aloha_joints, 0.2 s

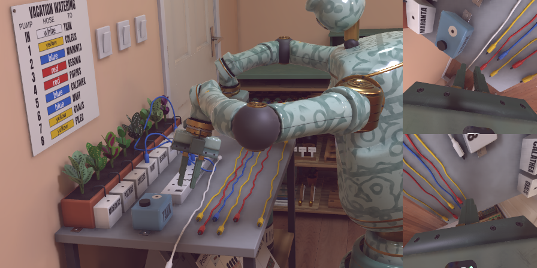R joints 111 43 -94 110 130 -130 -145, 515 -242 106, 6 -31 -95, 97 -19 12, 0. L joints 114 59 -96 121 115 -118 -149, 509 307 114, 23 26 -94, -91 -29 -30, 19. Torso joints 193. Base. Camera 107 1557 632, 26 -92 -29, -96 -26 -6
[1.982, 1.025, -1.672, 2.115, 2.009, -2.064, -2.607, 0.17, 1.934, 0.742, -1.646, 1.915, 2.273, -2.271, -2.524, 0.00, 0.193, 0.000, 0.000, 0.000]

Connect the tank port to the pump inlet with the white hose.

[1.981, 1.026, -1.672, 2.114, 2.008, -2.063, -2.608, 0.17, 1.920, 0.801, -1.639, 1.929, 2.251, -2.281, -2.563, 0.00, 0.193, 0.000, 0.000, -0.001]
